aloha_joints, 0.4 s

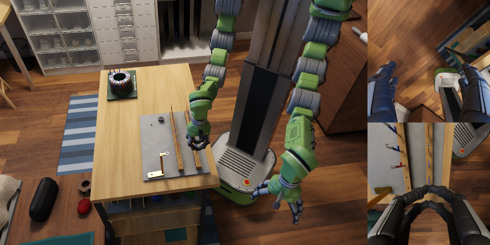R joints -19 21 21 74 113 157 -3, 544 -33 960, 1 0 -100, -69 72 0, 0, tips 19 -4 145, 18 7 146, -18 4 145, -18 -5 145. L joints 14 47 26 35 127 138 -156, 655 347 1038, 0 0 -100, 0 -100 0, 126, tips 18 74 147, 18 -74 147, -18 -74 147, -18 74 147. Torso joints 775. Base. Camera 1185 342 1908, -55 -39 -74, -57 82 0
[0.238, 0.817, 0.454, 0.608, 2.221, 2.405, -2.725, 1.00, 0.018, 0.074, 0.147, 0.018, -0.074, 0.147, -0.018, -0.074, 0.147, -0.018, 0.074, 0.147, -0.323, 0.375, 0.374, 1.283, 1.967, 2.739, -0.051, 0.00, 0.019, -0.004, 0.145, 0.018, 0.007, 0.146, -0.018, 0.004, 0.145, -0.018, -0.005, 0.145, 0.775, 0.000, 0.000, 0.000]

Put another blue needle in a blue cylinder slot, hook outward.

[0.237, 0.818, 0.453, 0.608, 2.221, 2.404, -2.724, 1.00, 0.018, 0.074, 0.147, 0.018, -0.074, 0.147, -0.018, -0.074, 0.147, -0.018, 0.074, 0.147, -0.173, 0.433, 0.521, 1.098, 1.905, 2.808, -0.352, 0.00, 0.019, 0.021, 0.130, 0.018, -0.028, 0.121, -0.018, -0.030, 0.120, -0.018, 0.029, 0.121, 0.775, 0.000, 0.000, 0.000]
